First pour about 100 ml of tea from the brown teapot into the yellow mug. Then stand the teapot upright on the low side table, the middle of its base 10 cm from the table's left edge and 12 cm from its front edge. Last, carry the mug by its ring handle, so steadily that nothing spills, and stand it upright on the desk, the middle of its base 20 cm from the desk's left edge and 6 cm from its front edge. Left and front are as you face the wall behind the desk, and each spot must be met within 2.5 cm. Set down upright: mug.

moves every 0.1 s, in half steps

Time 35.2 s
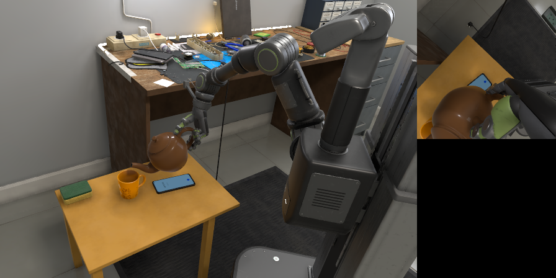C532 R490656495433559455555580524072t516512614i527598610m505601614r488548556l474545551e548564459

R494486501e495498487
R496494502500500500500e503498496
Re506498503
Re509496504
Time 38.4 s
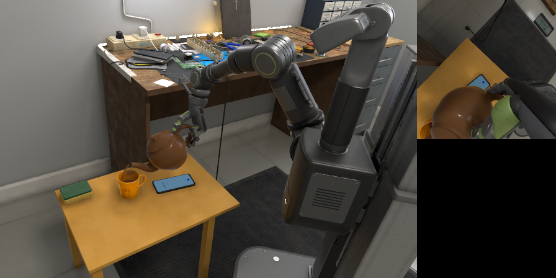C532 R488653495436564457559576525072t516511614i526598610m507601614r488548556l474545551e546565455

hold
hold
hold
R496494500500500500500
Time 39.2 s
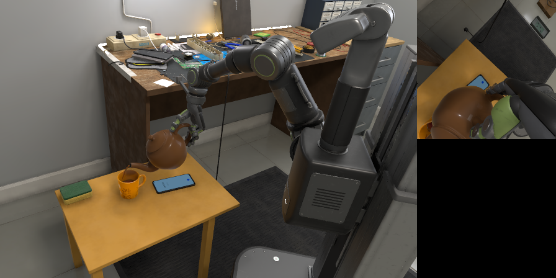C532 R487652494438566458562574526072t516511614i526598610m507601614r488548556l474545551e545565454

hold
R499500503499500503500
hold
hold
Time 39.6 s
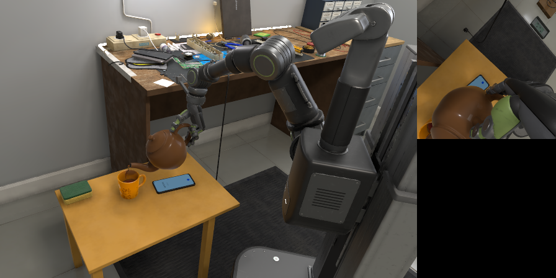C532 R487652494438566458562574527072t516511614i526598610m507601614r488548556l474545551e545565454

R501498502i495484503m503472500
hold
hold
hold
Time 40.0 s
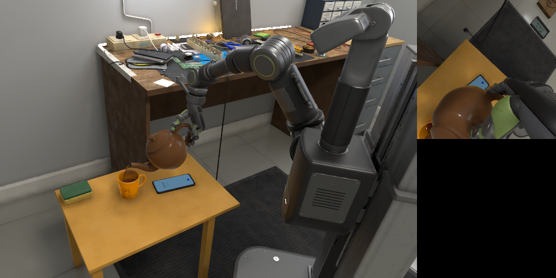C532 R487652494438566458562574527072t516512614i526598610m507601614r488548556l474545551e545565454

hold
hold
hold
hold
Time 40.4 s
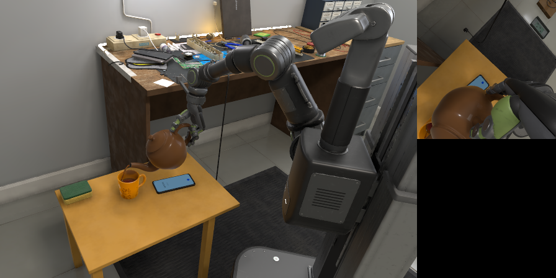C532 R487652494438566458562574527072t516511614i526598610m507601614r488548556l474545551e545565454

hold
hold
hold
hold
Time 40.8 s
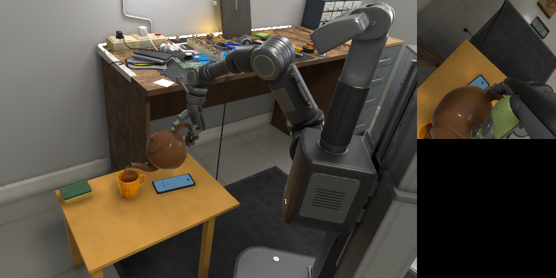C532 R487652494438566458562574527072t516511614i526598610m507601614r488548556l474545551e545565454

hold
hold
R496494502500500500500
R493488499503500496500
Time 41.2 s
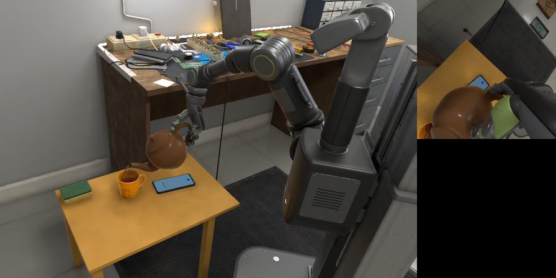C532 R487652494439567458562573527072t516511614i526598610m507601614r488548556l474545551e545565453

hold
R497494499500500500500
hold
hold
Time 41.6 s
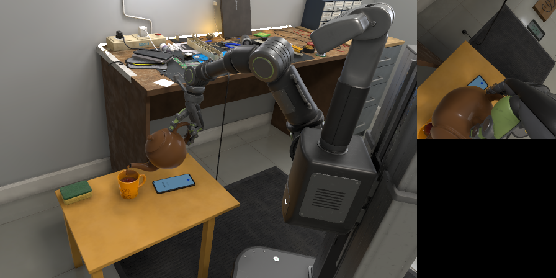C532 R487651494440569459564572528072t516511614i526598610m507601614r488548556l474545551e544566452

hold
hold
hold
hold
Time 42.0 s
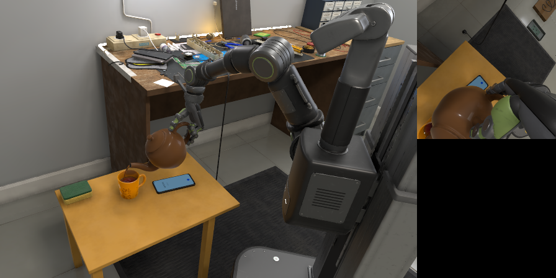C532 R486651494440569459564572528072t516511614i526598610m507601614r488548556l474545551e544566452

hold
hold
hold
Ri495485503m503471500
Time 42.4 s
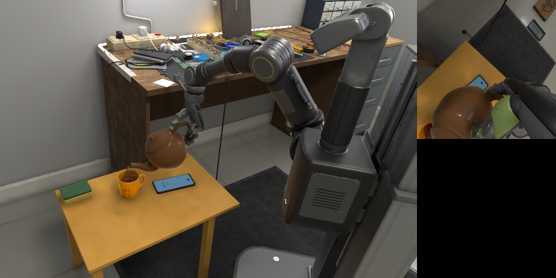C532 R487651494440569459564572528072t516511614i526598610m507601614r488548556l474545551e544566452

hold
hold
hold
hold
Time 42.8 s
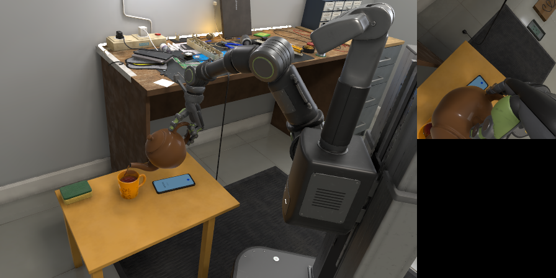C532 R487651494440569459564572528072t516511614i526598610m507601614r488548556l474545551e544566452

hold
hold
hold
hold
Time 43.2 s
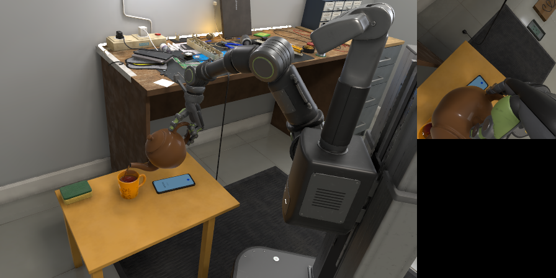C532 R487651494440569459564572528072t516511614i526598610m507601614r488548556l474545551e544566452

hold
R511516508494500514500
R520532512489500526500
R528544515484500533500
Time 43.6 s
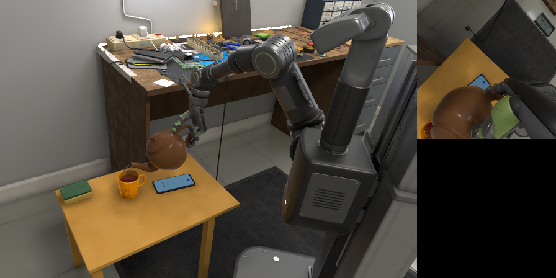C532 R489654495434561456557579525072t516512614i526598610m507601614r488548556l474545551e546565456

R525540514484500535500
R523538510484500535500
R521534509484500535500e560506581
R517532507484500535500e564516584
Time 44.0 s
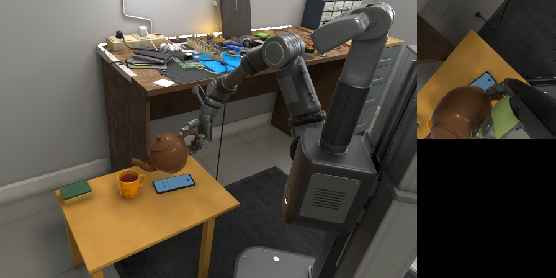C532 R493661497423541451538591516072t517512614i526598610m507601614r488548556l474545551e555565470

R512530505484500535500e565524581
R501526493484500535500e562532576
R491522478484498535500e548534563
R474516450486498530500
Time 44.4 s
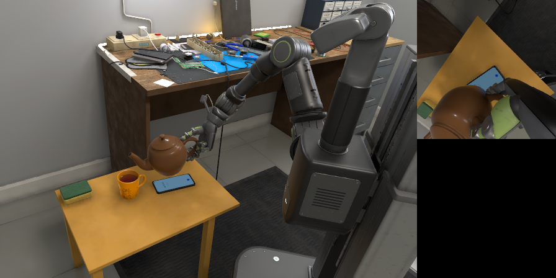C532 R492665494417520448518598508072t517512614i526598610m507601614r488548556l474545551e565570484

R460510433490496523500
R452506421491496521500
R450504422491496518500t502536491i495486503m503470500
R449506420491496518500
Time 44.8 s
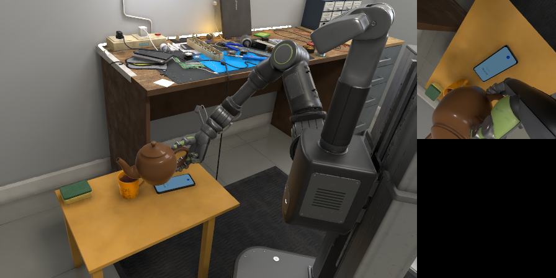C532 R484666480417508445507600503072t517512614i526599610m507602614r488548556l474545551e567576490

R449506420491496518500
R446512422492496515500
R444516428495496512500
R438522433495496507500
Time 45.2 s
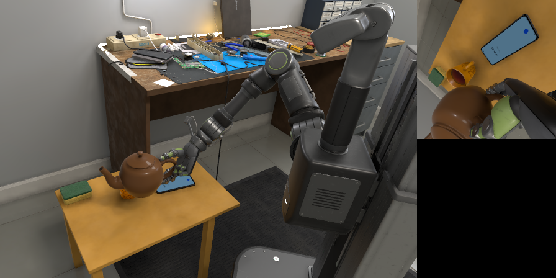C532 R473669465418501443500600500072t517512614i526599610m507602614r488548556l474545551e565586496

R438526438
R434528438497496504500
R435528437
R434528438
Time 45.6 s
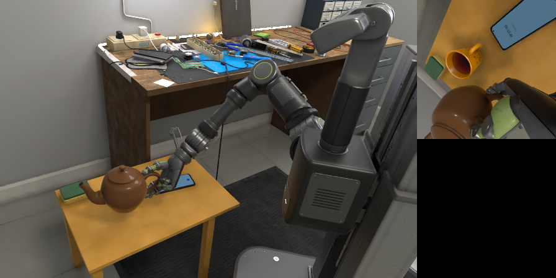C532 R461674453419500442500600500072t517512614i526599610m507602614r488548556l474545551e554595497

R436530438497498504500
R442536445
R450542452497496504500
R469550471
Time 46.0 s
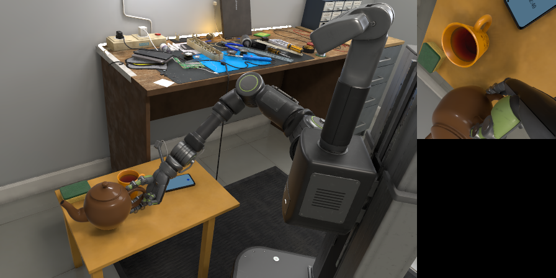C532 R451682443420501441501600500072t517512614i526599610m507602614r488548556l474545551e543606494

R484550486m502469500
R494544497
R497530499
R497514499
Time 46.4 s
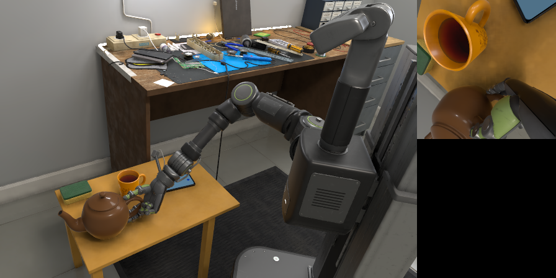C532 R450690442420500440500600500072t517512614i526599610m506602614r488548556l474545551e541614493

R498506501
hold
hold
R498504501498500501500t500519498i497493502m501484502
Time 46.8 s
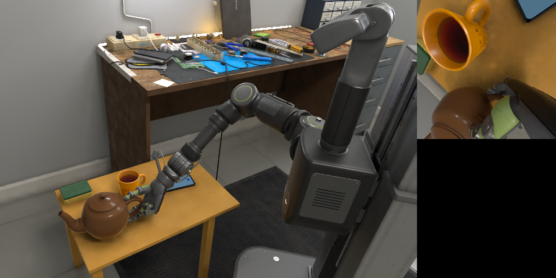C532 R450690442420500440500600500072t516512614i526599610m506602614r488548556l474545551e541615493

Rt501500500i500501500m500499500
Rt500499500m500501500
Rt500499500i500502499
Rt500499499
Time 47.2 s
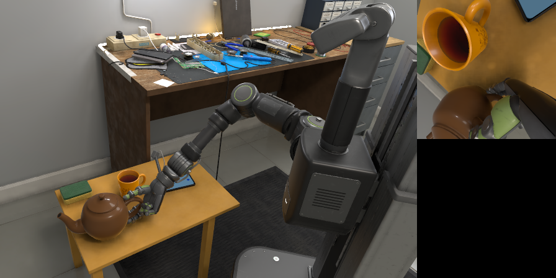C532 R450690442420500440500600500077t516509614i526600610m505604614r488548556l474545551e541615492

Rt500498499
Rt500490499m501499500r500499502l500500502
Rt500485499m501498500r500500503l500499503
Rt500490500m501498500r500499505l500499505
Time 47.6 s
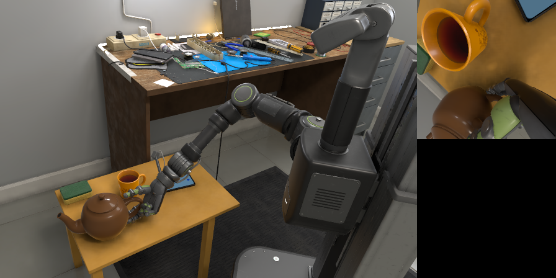C532 R450690442420499440500600500084t516498613i526599610m506603614r488548558l474545553e541615493

Rt500497500i499503499m501498501r500499502
Rr500499505l500499504
Rm501498501
Ri500501500
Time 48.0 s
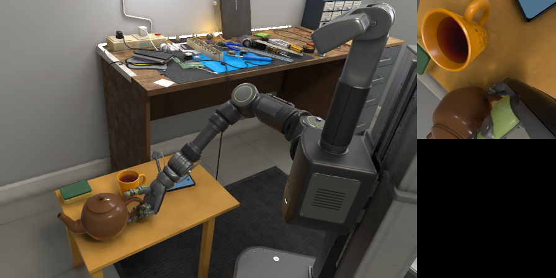C532 R450690442420499440500600500084t516497613i525601609m507603614r488546563l474543558e541615493

Rt500501500i500499500r500500501
Rm501498500
hold
hold
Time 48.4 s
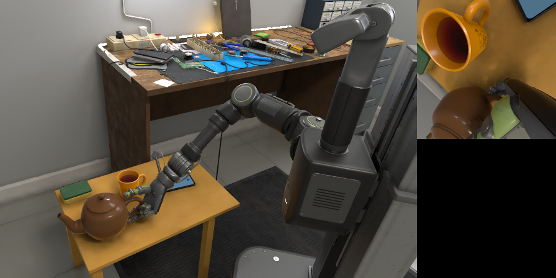C532 R450690442420499440500600500084t516498613i525601609m507603614r488547563l474543558e541615493

R521498514
R545494526
R574486543
R583478547m499500500
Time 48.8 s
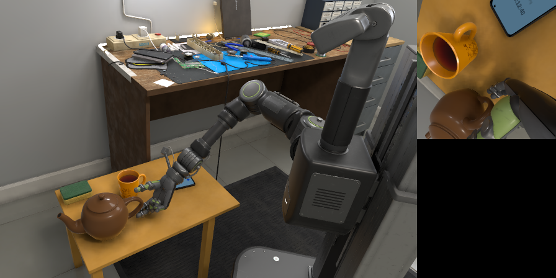C532 R460688447420500441500600500084t516498613i525600609m508601614r488547563l474543558e548614498

R573454545505498502500m499501500
R557434540511498503500
R533436537519496506500
R515460537529494508500
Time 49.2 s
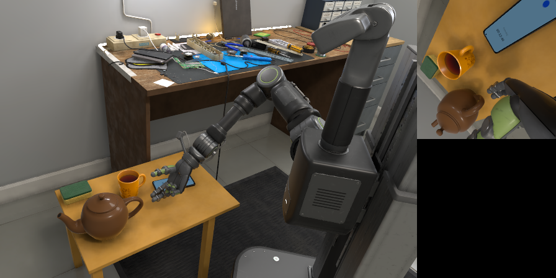C532 R470676455421502439497600508084t516498613i525600609m507602614r488547563l474543558e561602502

R501478540537492510500
R499484541540492513500
R498486539540492513500
R498488539540492513500
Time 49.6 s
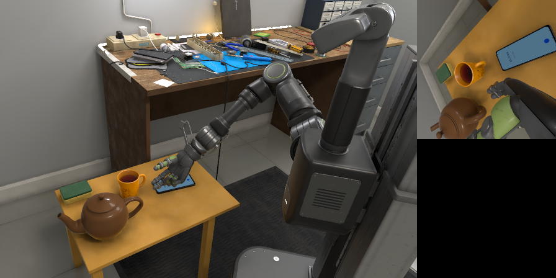C532 R470673462424513437488593534084t516498613i525600609m507602614r488547563l474543558e566598502

R497490538538492512500e522492502
R497492538538494512500e522498504
R497494538539494514500
R497498538540494513500
